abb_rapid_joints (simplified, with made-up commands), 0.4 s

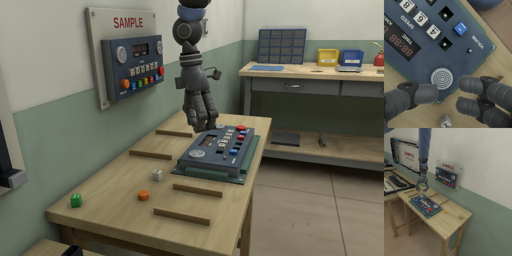R joints -13 127 -46 116 -19 19 56, 378 -739 123, 0 13 -99, 56 82 11, 22, tips 0 -23 159, 15 21 161, -15 21 160. Torso joints 811. Base. Camera 1023 -329 404, -78 -53 -34, -55 83 -2
MoveAbsJ [-13.4,126.8,-46.1,115.9,-19.3,18.7,56.5], v10, fine, tool0;
g_MoveTo 22.1;
Set_thumb [0.0,-23.3,158.9];
Set_index [15.2,21.3,160.6];
Set_middle [-15.2,21.4,160.0];
Set_torso [811.3];
Set_base [0.0,0.0,0.0];

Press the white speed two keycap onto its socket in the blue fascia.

MoveAbsJ [-16.4,120.4,-32.8,106.2,-32.0,17.5,95.7], v300, fine, tool0;
g_MoveTo 21.8;
Set_thumb [0.0,-22.8,158.7];
Set_index [15.2,21.4,160.5];
Set_middle [-15.2,20.9,159.6];
Set_torso [812.4];
Set_base [0.0,-0.1,0.0];
